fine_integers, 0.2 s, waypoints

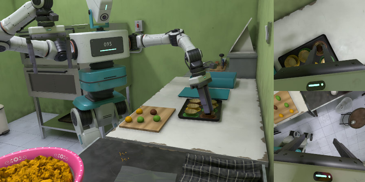R 358 -362 293, 0 0 -100, 0 -100 0, 128. L 668 226 39, 28 8 -96, 26 -97 0, 27. Base. Camera 1327 -592 438, -81 52 -28, 56 83 -7
35767,-36214,29293,-31412,14,24,12800,66843,22568,3885,-30430,-4032,-4542,2671,0,0,0

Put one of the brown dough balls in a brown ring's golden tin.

35779,-36211,29315,-31413,12,25,12800,66765,22524,3886,-30429,-4028,-4538,4071,-25,-3,1
